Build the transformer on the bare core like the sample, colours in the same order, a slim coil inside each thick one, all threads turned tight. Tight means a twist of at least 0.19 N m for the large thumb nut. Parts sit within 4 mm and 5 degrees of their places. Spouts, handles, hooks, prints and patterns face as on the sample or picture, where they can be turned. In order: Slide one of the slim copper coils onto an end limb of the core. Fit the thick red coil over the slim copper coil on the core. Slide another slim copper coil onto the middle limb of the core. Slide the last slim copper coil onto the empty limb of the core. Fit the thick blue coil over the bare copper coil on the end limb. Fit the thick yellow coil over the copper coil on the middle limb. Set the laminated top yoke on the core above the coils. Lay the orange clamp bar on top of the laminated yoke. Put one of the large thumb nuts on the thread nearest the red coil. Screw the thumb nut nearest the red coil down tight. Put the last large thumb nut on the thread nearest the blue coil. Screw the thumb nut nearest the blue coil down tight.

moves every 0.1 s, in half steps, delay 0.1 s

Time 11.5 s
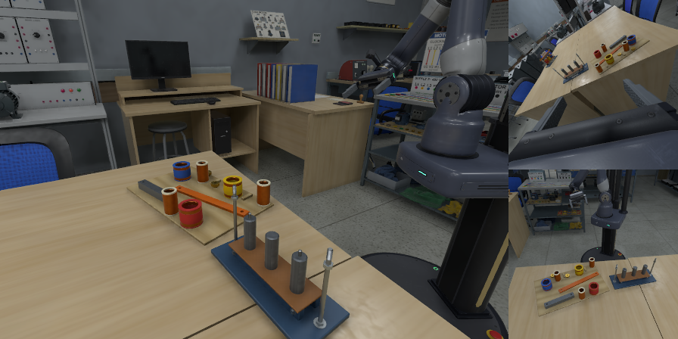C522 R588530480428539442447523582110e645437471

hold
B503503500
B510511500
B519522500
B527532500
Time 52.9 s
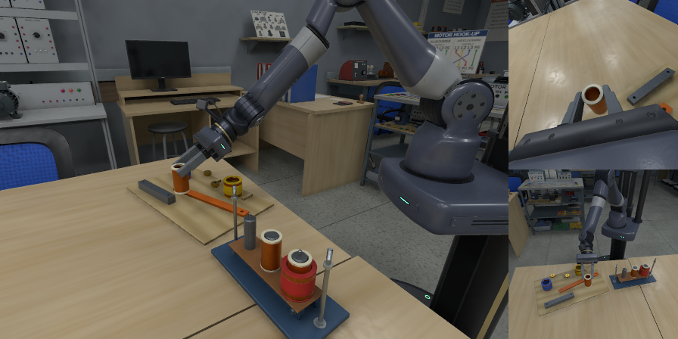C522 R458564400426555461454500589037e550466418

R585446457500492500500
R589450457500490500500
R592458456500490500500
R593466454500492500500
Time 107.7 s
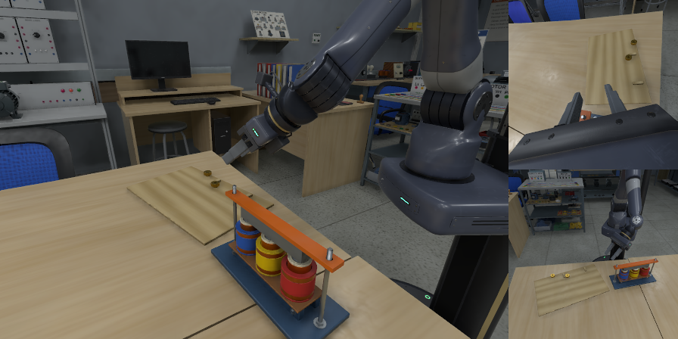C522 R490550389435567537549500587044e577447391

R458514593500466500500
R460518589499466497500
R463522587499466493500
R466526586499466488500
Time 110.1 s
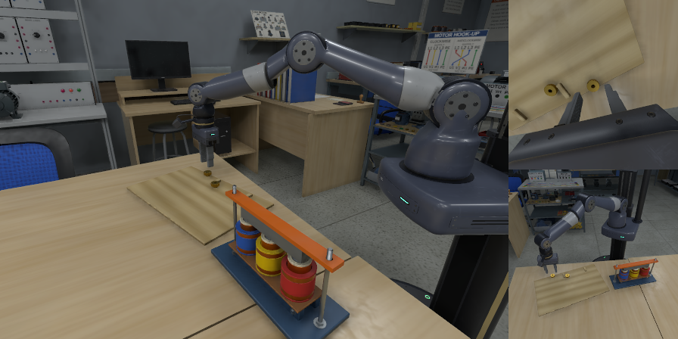C522 R462588467501600500445501584044e536499440

hold
hold
R499500497
hold
hold
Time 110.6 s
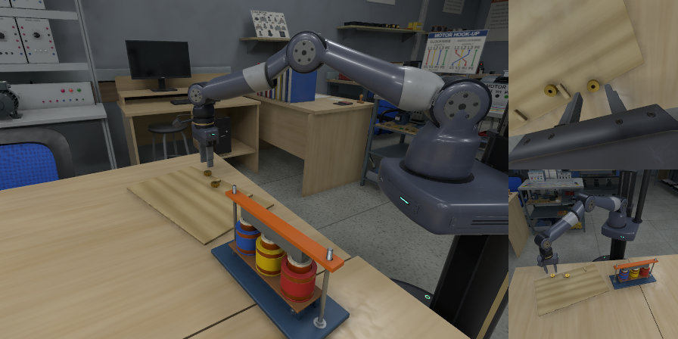C522 R462588467500600500445500584044e536499440

hold
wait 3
R503510499
R503524499
R502536501
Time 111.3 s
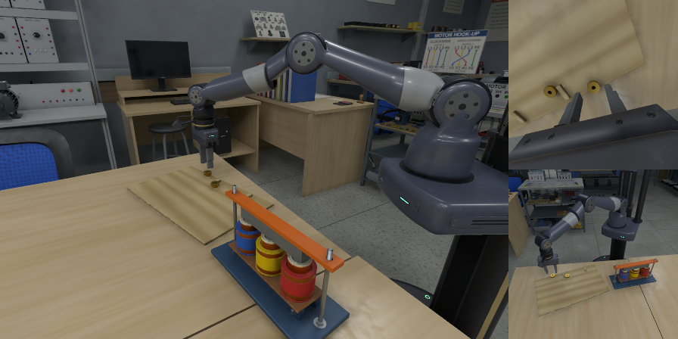C522 R462589467500600500445500584044e536499440

R502538501
R502530501
R503518499
R502506501
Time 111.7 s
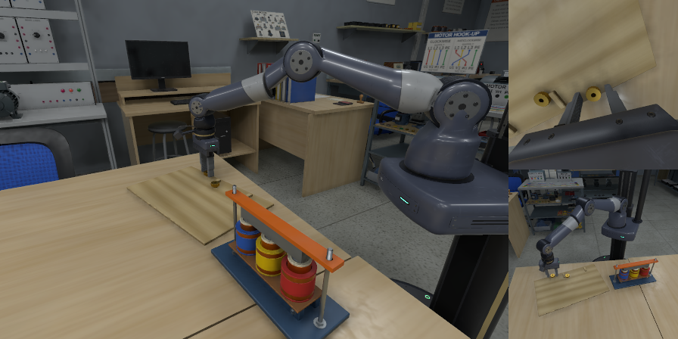C522 R462597467500600500445500584044e535504440

hold
hold
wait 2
R501498498500500500476
hold
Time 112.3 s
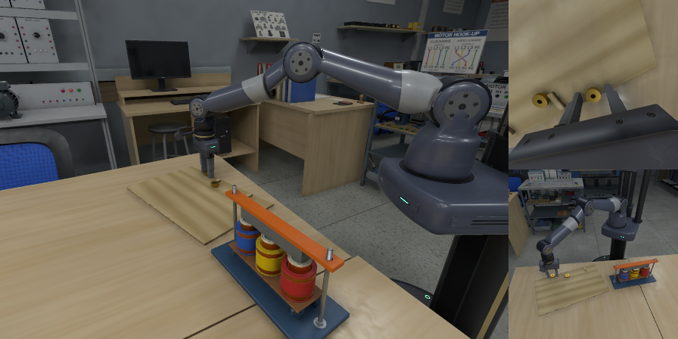C522 R462597467500600500445500584044e535505441

hold
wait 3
R502500501500500500492
hold
hold
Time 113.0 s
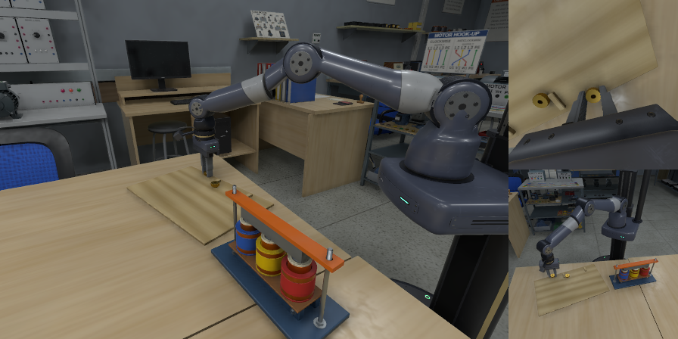C522 R462597467500600500445500584026e535505440

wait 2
R503484499
R503468497
R508442486500496500500
R516428470500492500500
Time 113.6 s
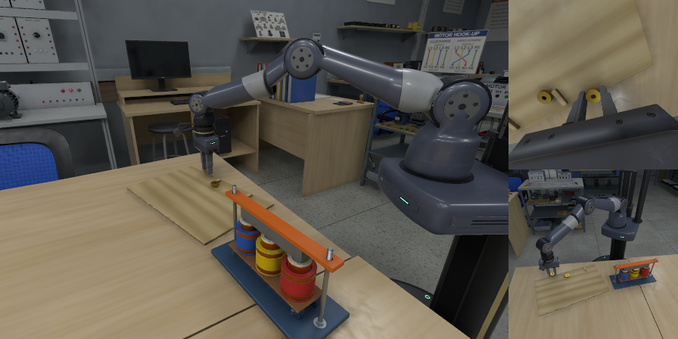C522 R463593467501600500445501583026e535503440

R526428446500482500500
R537442427500474500500
R542452420500468500500
R542458420500464500500
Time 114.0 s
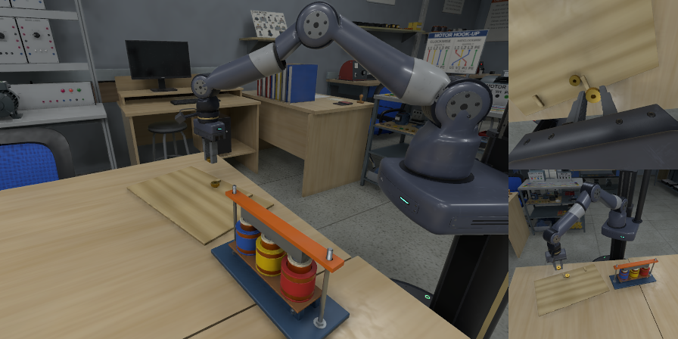C522 R469579454500600500433500574026e540485434

R540460419498464499500
R540462419498464499500
R542462420500462500500
R543462418500462500500
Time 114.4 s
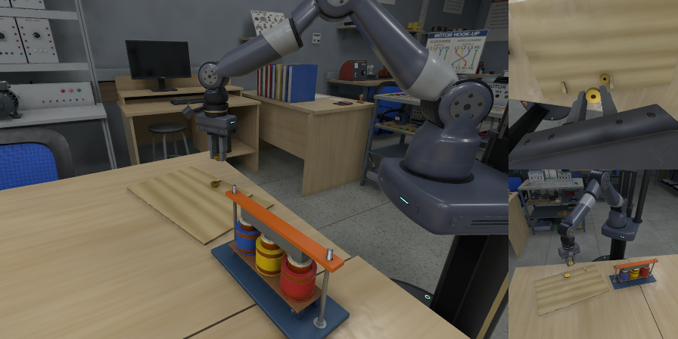C522 R477571436500600500415500553026e547470424

R543462418500464500500
R543466418498464499500
R542468420498464499500
R542468416500464500500
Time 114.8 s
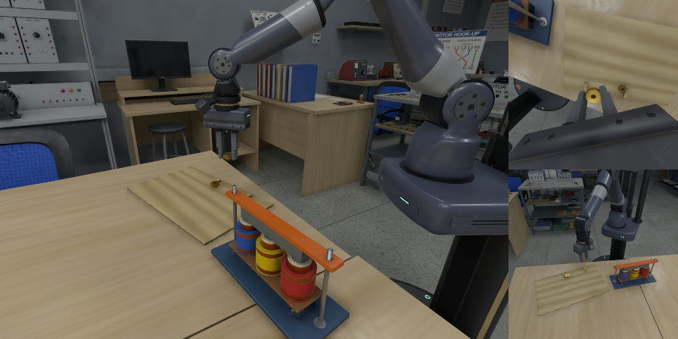C522 R486564418500600500404500527026e556459415

R541472418500464500500
R543474418501462498500
R544476417499464497500
R545480415498464499500
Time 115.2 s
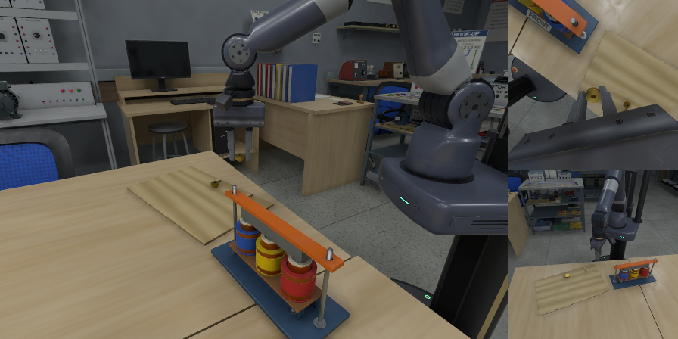C522 R495558400500600501400500498026e564452407

R544484417500464500500
R545484415500464500500
R545486415498464499500
R545488415498462499500
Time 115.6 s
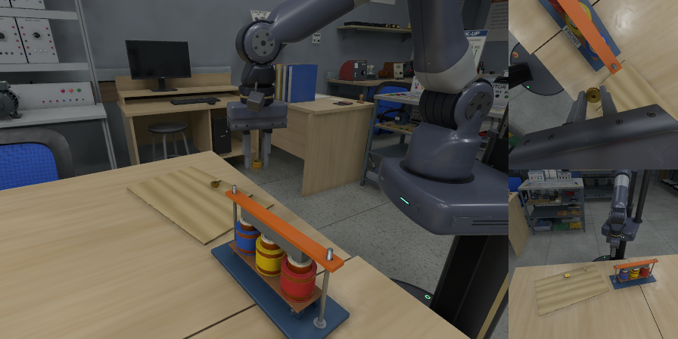C522 R505554381500600501404500472026e571448399

R545492415498462499500
R545494415500464500500
R544498417500464500500
R545498415498464499500
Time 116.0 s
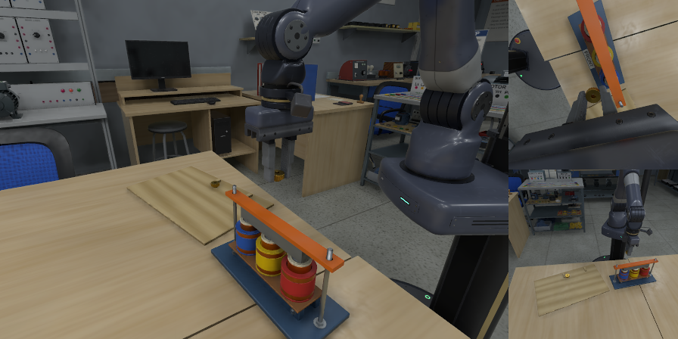C522 R514553362500600501416500446026e577447392

R545498415498464499500
R544498417500464500500
R544502417500464500500
R543504418498464499500
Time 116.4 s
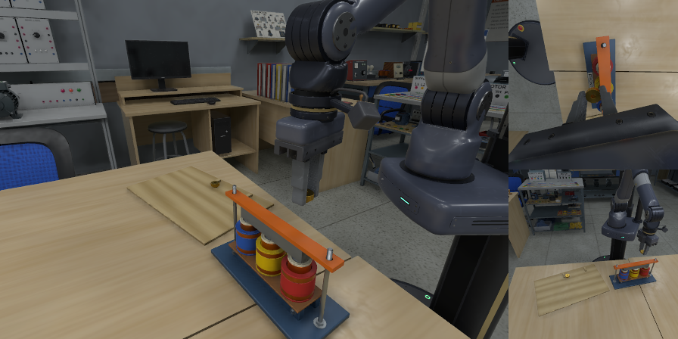C522 R523553343500600501434501425026e580447384

R539510428498468499500
R530516443498474499500
R518518464497482501500
R509516484499482502500
